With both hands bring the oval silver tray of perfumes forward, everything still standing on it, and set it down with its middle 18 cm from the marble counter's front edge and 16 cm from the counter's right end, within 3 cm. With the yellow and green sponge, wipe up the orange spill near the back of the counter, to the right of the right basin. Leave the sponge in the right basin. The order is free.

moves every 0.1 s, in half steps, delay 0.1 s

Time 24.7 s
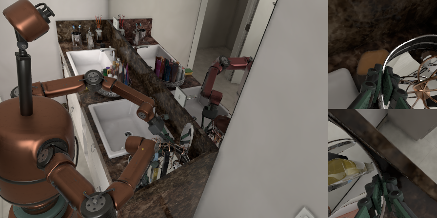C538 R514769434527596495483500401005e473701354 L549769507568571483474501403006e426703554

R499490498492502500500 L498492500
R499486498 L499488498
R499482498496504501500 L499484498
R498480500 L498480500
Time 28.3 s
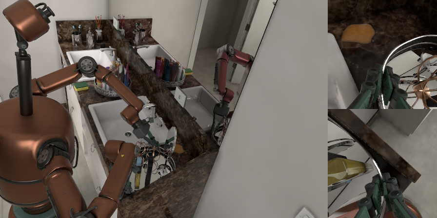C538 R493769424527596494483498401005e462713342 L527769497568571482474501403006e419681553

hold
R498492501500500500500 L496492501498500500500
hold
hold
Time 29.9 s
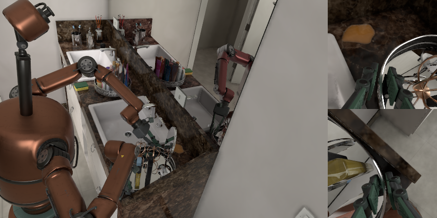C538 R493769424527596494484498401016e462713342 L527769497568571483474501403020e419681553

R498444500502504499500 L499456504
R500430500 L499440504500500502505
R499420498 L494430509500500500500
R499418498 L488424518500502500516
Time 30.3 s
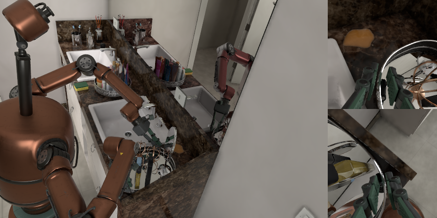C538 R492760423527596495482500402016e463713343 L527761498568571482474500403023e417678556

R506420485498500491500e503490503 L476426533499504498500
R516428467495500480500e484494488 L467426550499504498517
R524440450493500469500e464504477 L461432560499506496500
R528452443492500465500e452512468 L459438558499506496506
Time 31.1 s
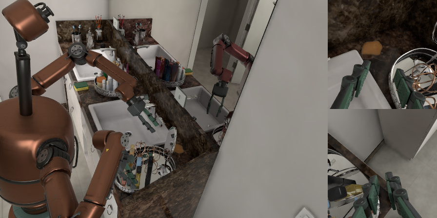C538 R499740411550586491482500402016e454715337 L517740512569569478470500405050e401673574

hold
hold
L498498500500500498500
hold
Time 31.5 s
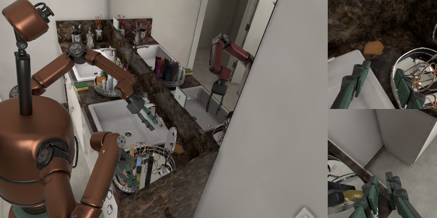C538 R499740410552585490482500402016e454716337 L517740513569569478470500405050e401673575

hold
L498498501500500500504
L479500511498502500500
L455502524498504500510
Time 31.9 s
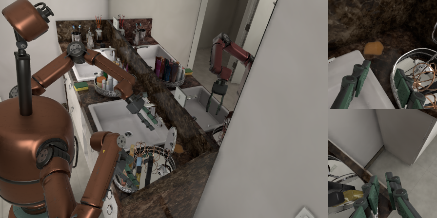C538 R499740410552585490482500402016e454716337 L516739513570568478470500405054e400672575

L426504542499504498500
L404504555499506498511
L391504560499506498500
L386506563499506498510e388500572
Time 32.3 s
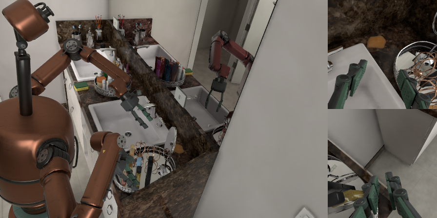C538 R499740410552585490482500402016e454716337 L503740520570567475467500406068e386671586

L384506564500506498500e383506568
L383506566500506498509e375516566
L387506567e371528565
L388508572498504500506e367538558
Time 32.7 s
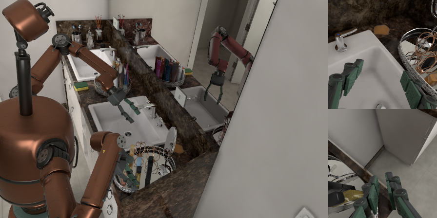C538 R499740410552585490482500402016e454716337 L486741530571565473464501407078e370671595

L393506577498500500500
L396506582
L401506585500494500500
L404508592500492500500
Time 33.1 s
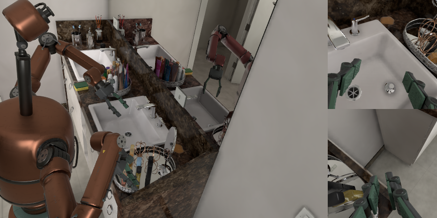C538 R499740410552585490482500402016e454716337 L467742543572564472464500407084e346678604

L409506595500488500500
L410506600500486502503
L414506601500484502500e371528481
L415506603500484502500
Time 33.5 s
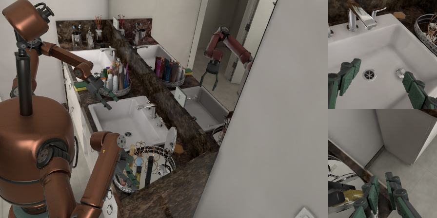C538 R499740410552585490482500402016e454716337 L450743560573564477470500405085e322686605

L416506601500484500500
L415506603500484500500
L417506603500482500500
L417504603500482500500
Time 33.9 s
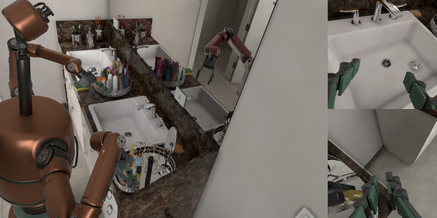C538 R499740410552585490482500402016e454716337 L435744577575564484479500402087e300691600

L418504602500482500500
L416504601500482502500
L414506601500482502500e430516448
L412508600500480500500
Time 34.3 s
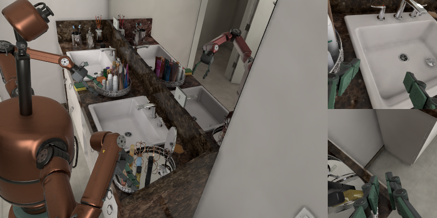C538 R499740410552585490482500402016e454716337 L419745598577564493491500400087e281694588

L409512595502476500500
L408514593502470500500
L403518588500466502500
L401520585500462500500e445510437
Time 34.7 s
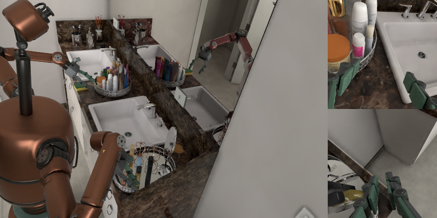C538 R499740410552585490482500402016e454716337 L403747615577564505507500400087e270696578

L398524580500458500500e450508436
L397526576502456500500e455504438
L399526570500456502500
L404524565500458502500
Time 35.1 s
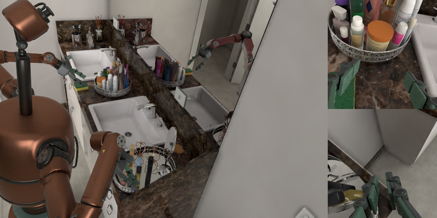C538 R499739410552585490482500402016e454716337 L387750627574564521528500404087e263697569

L423520553500466500500
L444516538502476500500
L468508521502486500500
hold
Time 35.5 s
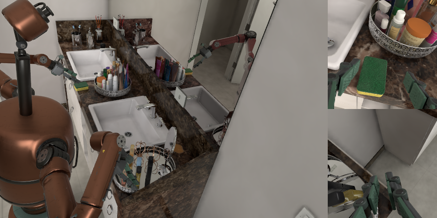C538 R499740410552585490482500402016e454716337 L373754637568564537548500412087e259695562

hold
hold
L507516504
L515534508500498500497
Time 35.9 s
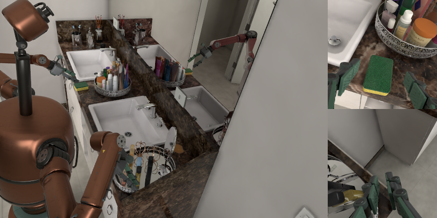C538 R499740410552585490482500402016e454716337 L371755638566564539550500414087e259695561

L524554512
L527562515500498500495
L525560514
L522552511500498500500
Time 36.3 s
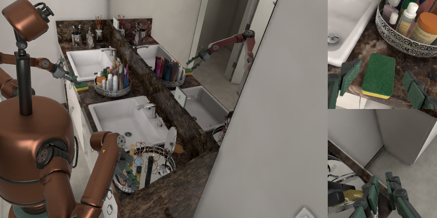C538 R499740410552585490482500402016e454716337 L374762640566564539551500414082e262694566

L518542509
L515534508
L509522506
R500500500
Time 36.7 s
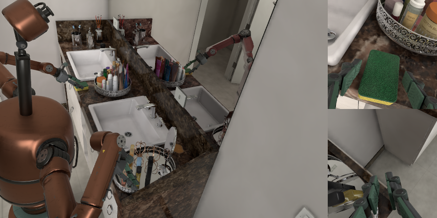C538 R499740410552585490482500402016e454716337 L378771642566564540552500414082e267694573

hold
L500500500500500500460
L500500500500500500460
L500500500500500500460
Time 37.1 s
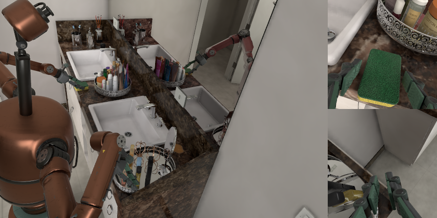C538 R499740410552585490481500402016e454716337 L379772642566564540552500414082e268694574

L500498500500500500463
hold
hold
hold
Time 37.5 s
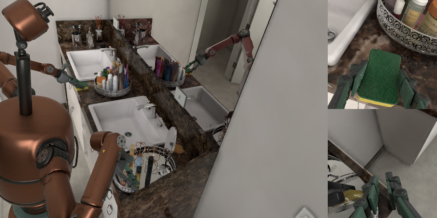C538 R499740410552585490481500402016e454716337 L379772642566564540552500414056e268694574

hold
hold
hold
L500500500
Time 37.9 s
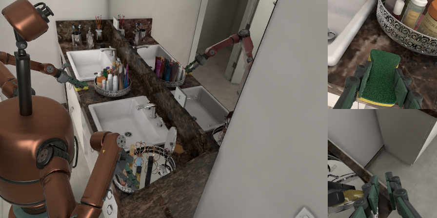C538 R499740410552585490482500402016e454716337 L379772642566564540552500414043e268694574

L500484500
L500464498e489498485
L504440491e489492479
L509428482e487488476
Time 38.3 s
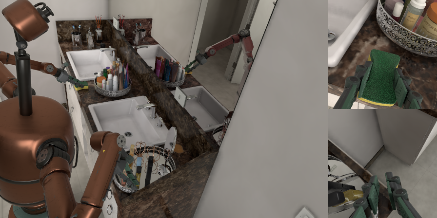C538 R499740410552585490481500402016e454716337 L379769642566564540552500414043e267694573

L512436476e491484479
L512452476e495488486
L508474483
hold
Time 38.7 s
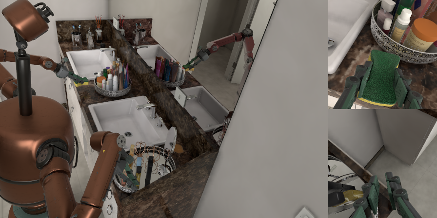C538 R499740410552585490481500402016e454716337 L380758639566564540552500414043e265691569

hold
hold
hold
hold
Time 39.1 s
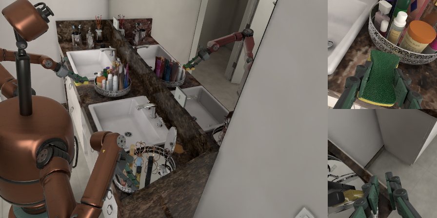C538 R499740410552585490482500402016e454716337 L381757638566564540552500414043e265691569

L515498481500508500500
L533494459500518500500
L554488429500532500500
L569484412500540500500
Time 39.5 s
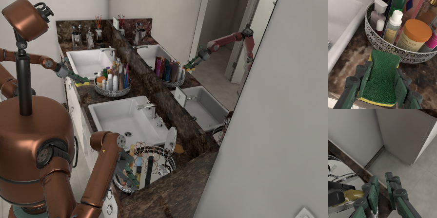C538 R499740410552585490482500402016e454716337 L383757635567564537548500412043e265692569

L578484398500544500500
L583486395500544500500
L586486393500540500500e534508545
L587486396500538500500e543508554
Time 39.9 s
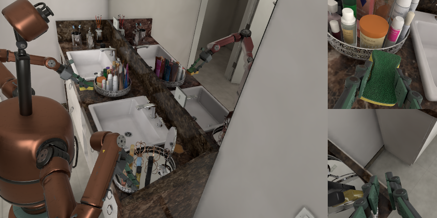C538 R499740410552585490481500402016e454716337 L396754619574564520525500403043e268693574

L589488394498534500500
L591490396498530500500
L591494396498526500500
L590494398500524500500
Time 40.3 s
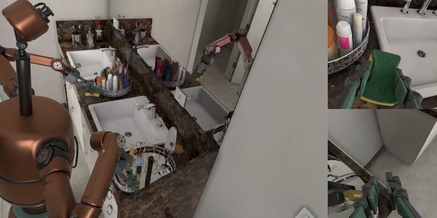C538 R499740410552585490481500402016e454716337 L414752598576564502502500400043e280694587

L590496398500522500500
L590496398500522498500
L592494399500522498500
L592494399500522498500e622488556
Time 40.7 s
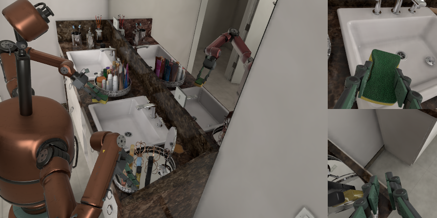C538 R499740410552585490481500402016e454716337 L428752582576565493490500400043e292693596

L592494399500522500500e630484550
L590494398500522500500e637482539
L592494401500522500500e638484531
L593494403498520500500e641484522
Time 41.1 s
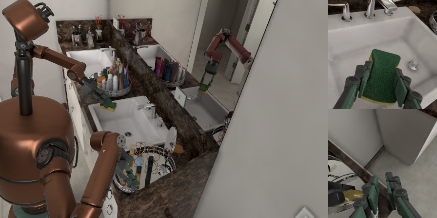C538 R499740410552585490481500402016e454716337 L446751562574565481475500403043e321690607

L598496409498518500500
L604498412500514500500
L608498419500510498500
L612500426500506498500e645486479
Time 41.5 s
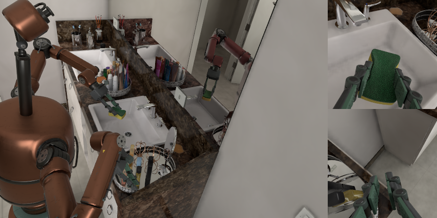C538 R499740410552585490481500402016e454716337 L461750548572565474466500406043e341688608

L616502436e639486470
L621502443e635488461
L623504450500496498500
L626504454500494498500
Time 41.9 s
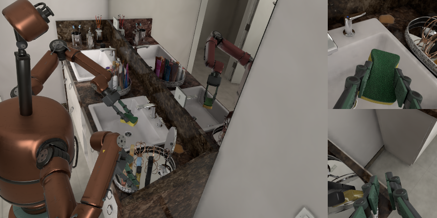C538 R499740410552585490481500402016e454716337 L482750536571565472463500407043e366686604

L625504458500492498500
L625504458
L623506458500494498500
L624510456500494498500
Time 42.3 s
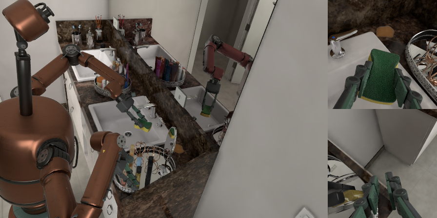C538 R499740410552585490481500402016e454716337 L504751527572565474466500406043e388688594

L620510453e598528425
L617512452e595538422
L613514449e585544422
L611516449500500498500e584554415
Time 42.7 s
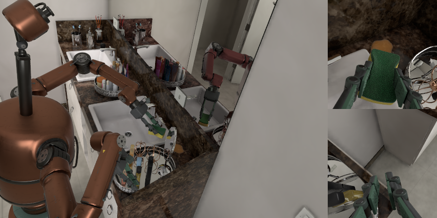C538 R499740410552585490481500402016e454716337 L525753518572565475468500405043e406694581

L612518447
L608516446500502498500
L600522444
L590524444
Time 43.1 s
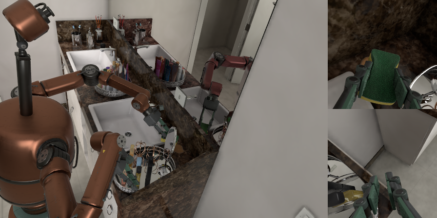C538 R499740410552585490481500402016e454716337 L545756508572565475467500406043e421705565

L574532442
L559536442
L547538443
L538540452
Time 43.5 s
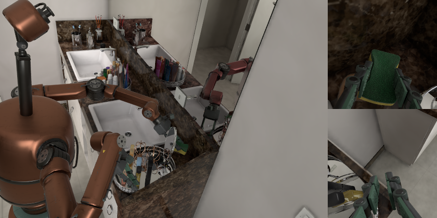C538 R499740410552585490481500402016e454716337 L560762496571565474466500406043e431717541

L526540467
L514540485
L504534499
L501530502
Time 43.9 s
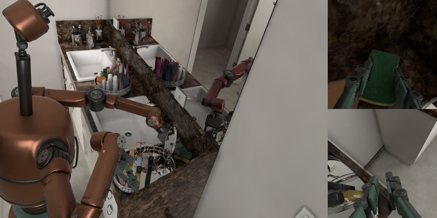C538 R499740410552585490481500402016e454716337 L564770490572565474466500406043e433723532

L500520502
hold
L500508502
hold
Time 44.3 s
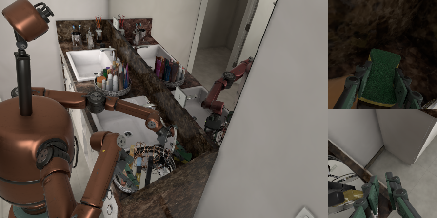C538 R499740410552585490481500402016e454716337 L564772490573564475467500406043e433725532

L500506502500500502497
hold
hold
L495504521500494500500
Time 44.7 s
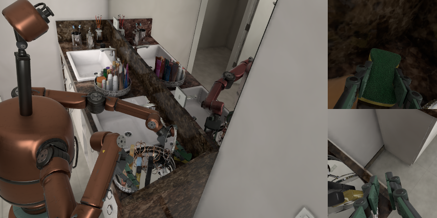C538 R499740410552585490481500402016e454716337 L564772490572564474467500406042e433725531

L492506541500490500500
L488504559500484500500
L486506565500482502500
L485504560501480502500
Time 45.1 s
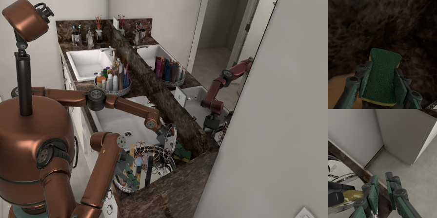C538 R499740410552585490481500402016e454716337 L563772496574563479473500404042e432721539

L487506552501480502500
L487504544501478502500
L487504538501478502500
L486504534501478502500
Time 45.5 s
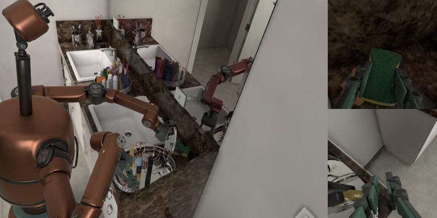C538 R499740410552585490482500402016e454716337 L561772504576563488484499401042e431715543

L486506534501478502500
L488506534501478502500
L488506534501478502500
L488506534501478502500
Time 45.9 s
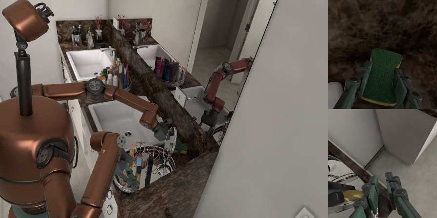C538 R499740410552585490482500402016e454716337 L559772507577563496495499400042e430710543

L486504534501478502500
L489504528501488502500
L491504520501498502500
L495506513501510502500
